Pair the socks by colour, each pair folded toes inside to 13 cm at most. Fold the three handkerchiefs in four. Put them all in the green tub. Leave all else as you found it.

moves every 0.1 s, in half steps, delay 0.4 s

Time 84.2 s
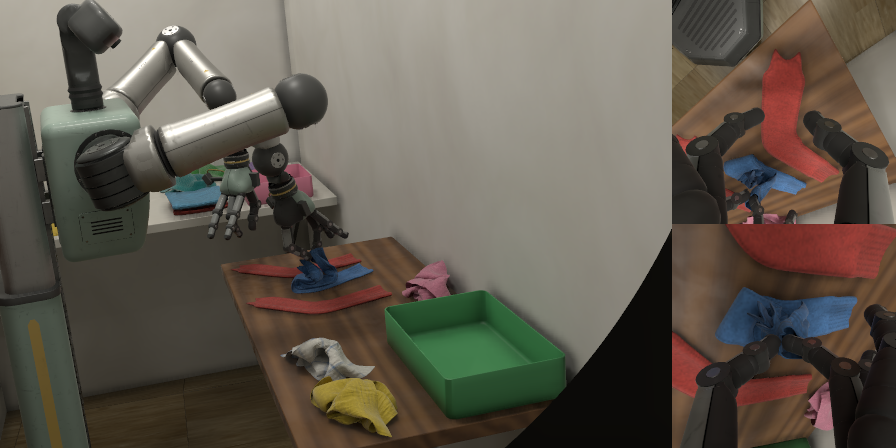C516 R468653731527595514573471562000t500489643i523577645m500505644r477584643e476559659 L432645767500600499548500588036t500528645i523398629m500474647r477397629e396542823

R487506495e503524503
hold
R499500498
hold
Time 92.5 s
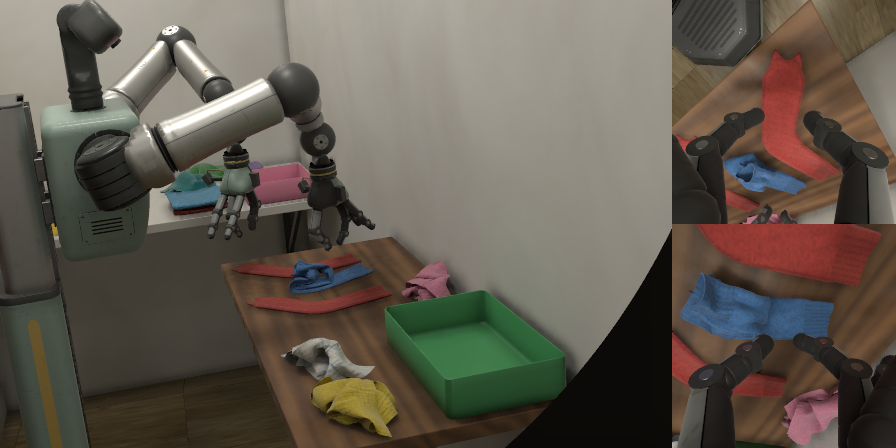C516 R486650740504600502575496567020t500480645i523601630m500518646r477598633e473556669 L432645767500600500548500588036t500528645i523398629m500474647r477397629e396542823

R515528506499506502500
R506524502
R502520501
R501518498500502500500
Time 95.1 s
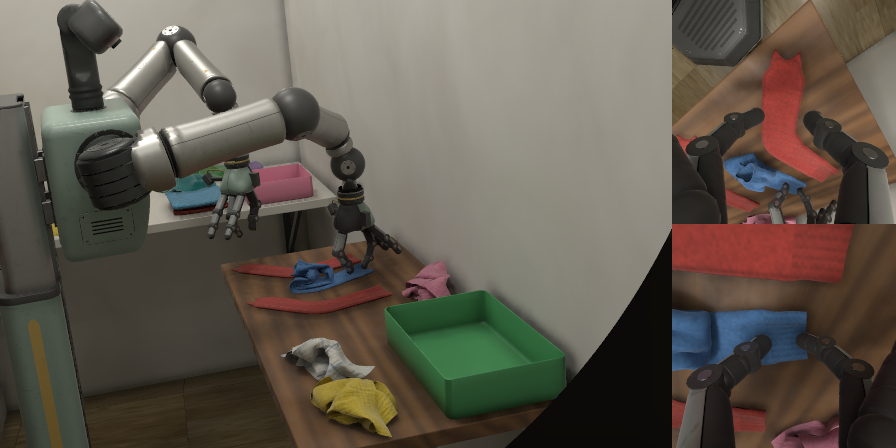C516 R495667744500600500580500559022t500479645i523603629m500519646r477603629e472568679 L432645767500600499548500588036t500528645i523398629m500474647r477397629e396542823

Rt500505499i500498502m500493498r500497503
Rt500508497i500494505m500489496r500494505
R499504498t500508497i500492506m500489496r500494505
Rt500507498i500493505r500494505
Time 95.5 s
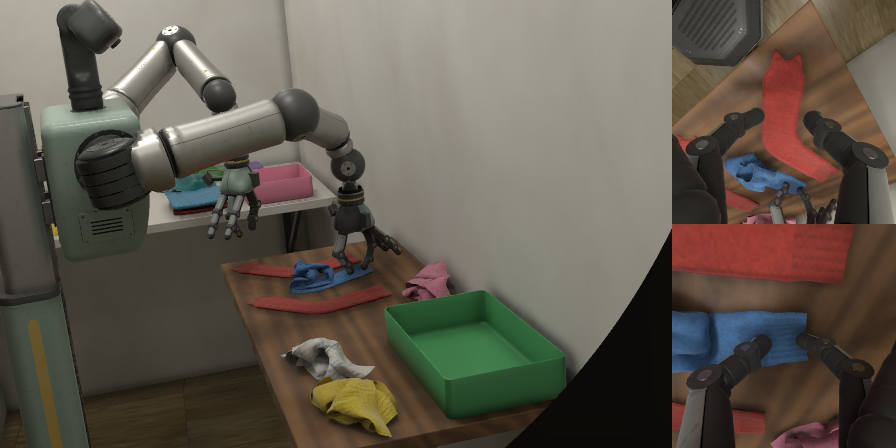C516 R495667744500600500580500559021t500480645i523603629m500518646r477603629e472568679 L432645767500600499548500588036t500528645i523398629m500474647r477397629e396542823

Ri500494505m500495499r500494505
R499502496t500504500i500493504r500493505
Ri500493504m500497500r500494504
R499502498t500502500i500493504m500499500r500496503
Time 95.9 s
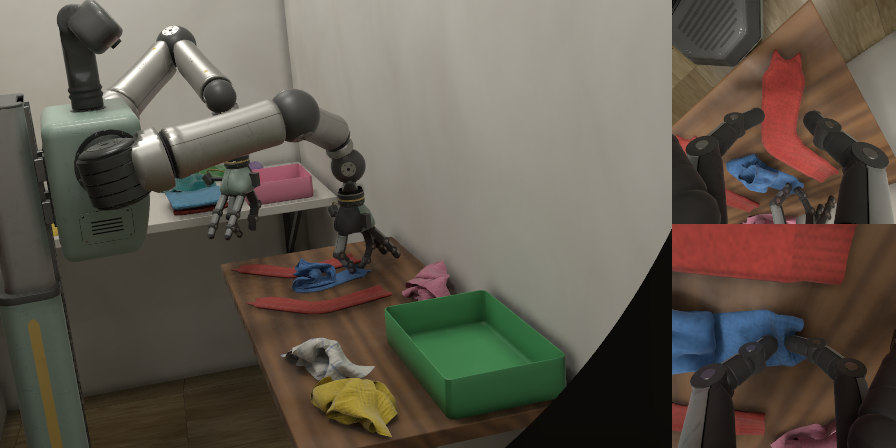C516 R495668744500600500580501559002t500487642i523595635m500507642r477597634e472568679 L432645767500600499548500588036t500528645i523398629m500474647r477397629e396542823

R499504498t500503500i500493504m500497500r500495503
Ri500493504m500496499r500496502
Rt500504499i500493503m500495498r500499501
Rt500505499i500495502m500494498r500498501
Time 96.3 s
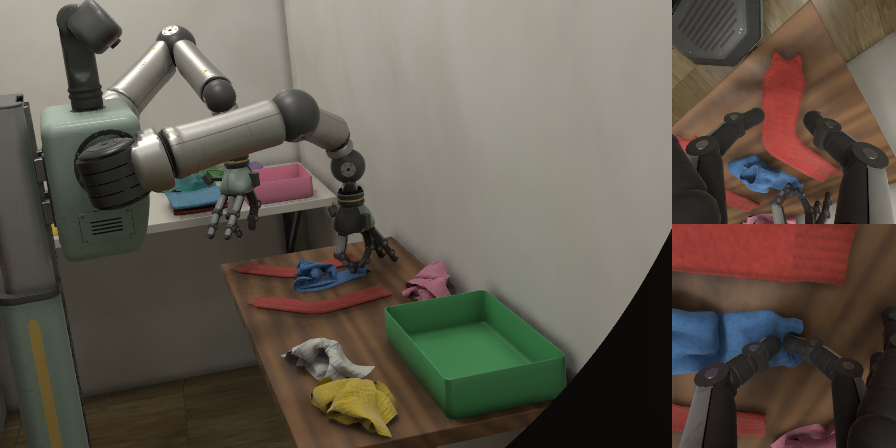C516 R495667744500600500580500559000t500488643i523587640m500507643r477590639e472568679 L432645767500600499548500588036t500528645i523398629m500474647r477397629e396542823

R499502498
Rr500499500
Rm500493497r500498501
Rt500505498r500497501
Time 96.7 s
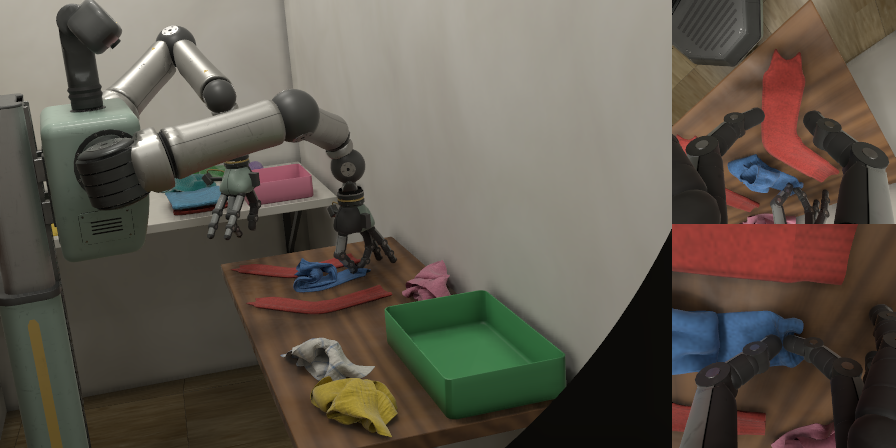C516 R494667744500600500580501559000t500489643i523578645m500507644r477585642e472568679 L432645767500600499548500588036t500528645i523398629m500474647r477397629e396542823

hold
Rr500497501
Rr500496502
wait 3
R495490495503500497500
R489476493503500495500
R486464490504500493500
R483460487504498493500
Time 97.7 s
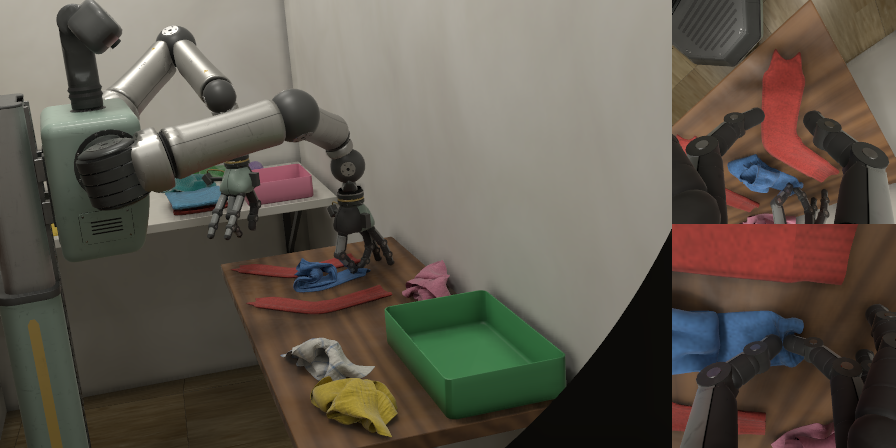C516 R494667744500600500580501559000t500489643i523578645m500507644r477578645e472568679 L432645767500600499548500588036t500528645i523398629m500474647r477397629e396542823

R481462487506498493500
R479468486504498493500
R479474486504498493500
R477478486503498495500
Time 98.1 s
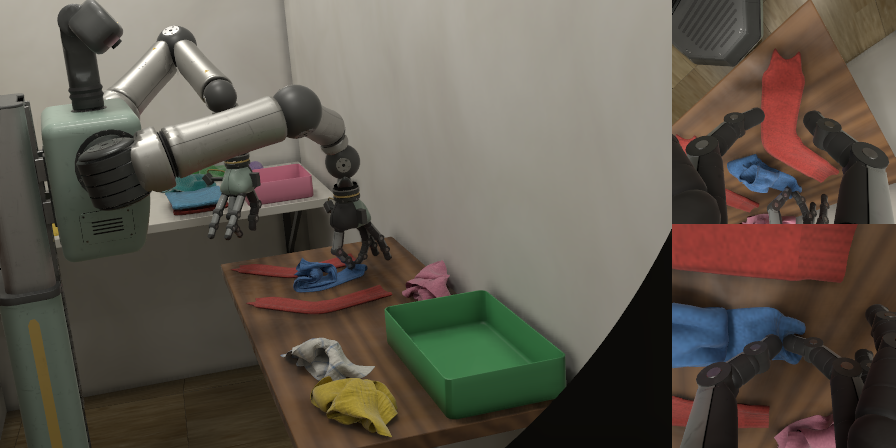C516 R493662743504600502580496560000t500489643i523578645m500507644r477578645e473564673 L432645767500600499548501588036t500528645i523398629m500474647r477397629e396542823

R477478486503498495500
R477482486502498494500e500480485
R479488486502498494500
R480492489502498494500
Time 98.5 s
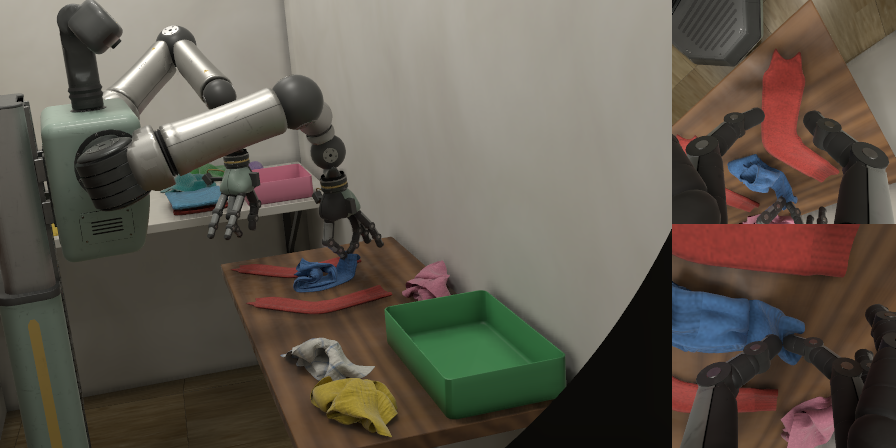C516 R488656740509599505579489561000t500489643i523578645m500507644r477578645e474560667 L432645767500600499548500588036t500528645i523398629m500474647r477397629e396542823

R484494490501498496500
R488496491501498498500
R493498494
R497498497502500499500
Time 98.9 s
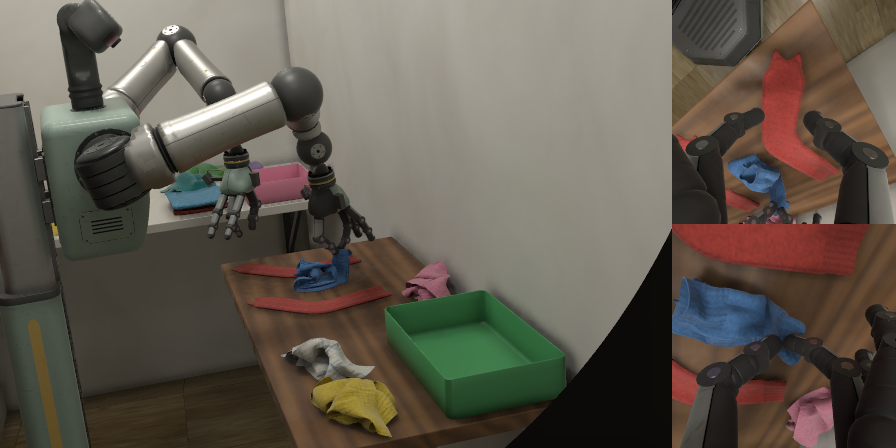C516 R484653738514599507577485562000t500489643i523578645m500507644r477578645e474556664 L432645767500600499548500588036t500528645i523398629m500474647r477397629e396542823

R499498498
R499500498500500500500
R497500497
R491500496501500498500
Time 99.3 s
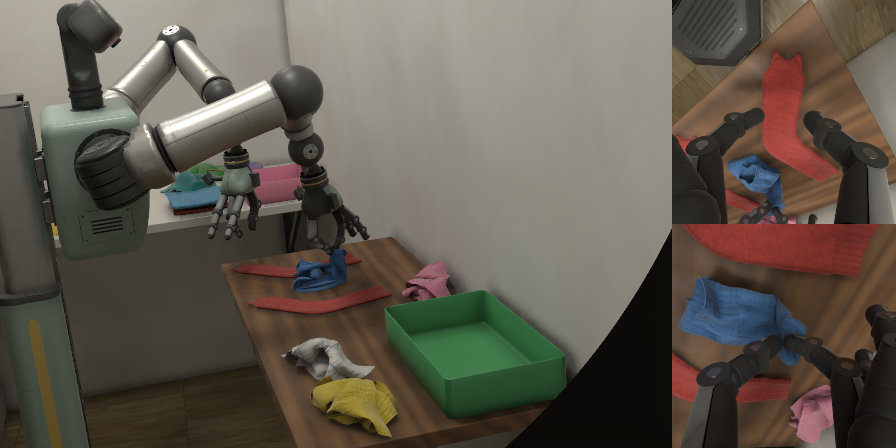C516 R482652737515598508576483563000t500489643i523578645m500507644r477578645e475556662 L432645767500600499548500588036t500528645i523398629m500474647r477397629e396542823

R486502492503500495500
R480504489504500493500
R476504488504500493500
R474506487504500491500
